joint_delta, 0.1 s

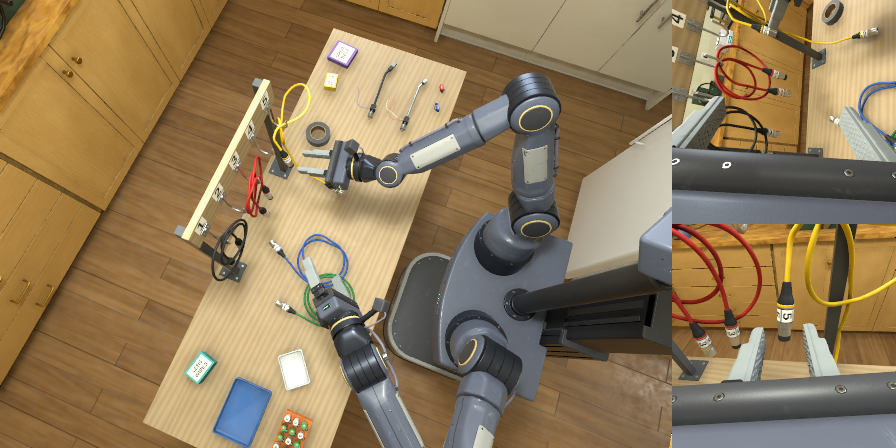R joints -12 29 6 106 31 -31 133, 640 -94 276, 95 13 -28, 14 -99 0, 36. L joints 78 46 110 114 130 -33 -76, 487 158 335, 64 -66 -39, -53 -1 -85, 110. Torso joints 477. Base. Camera 403 282 1222, 11 -26 -96, -93 -37 -1

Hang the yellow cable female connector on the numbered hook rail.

R505522500472496507498500 L499500499500500500500500
